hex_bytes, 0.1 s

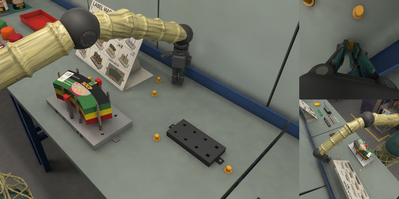R 136 760 1020, -1 100 0, 28 1 96, 16. Base. Camera 784, 0 65 76, 100 -1 0

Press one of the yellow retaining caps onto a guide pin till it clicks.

800800800800800800EF7800800800
